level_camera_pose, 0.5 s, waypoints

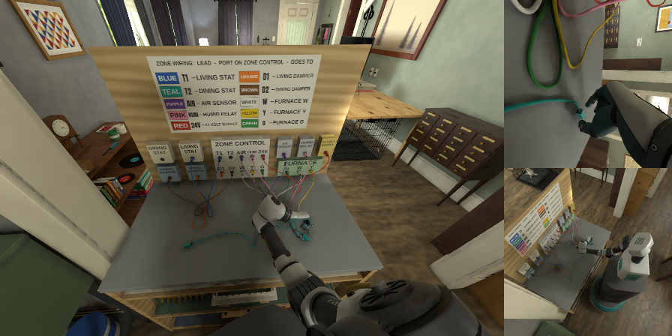R 228 685 390, 44 73 -53, 77 0 64, 17, tips 14 24 124, 15 70 126, 7 43 74, -10 40 66, -21 39 60. Base. Head -25 39. Camera 1557, 0 63 78, 100 0 0
R557671347544573447577500564017t500500500i500500500m500500500r500500500l500500500 B500500500 E500500

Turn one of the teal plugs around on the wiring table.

R558674347544573447577500564018t501500500m500500499
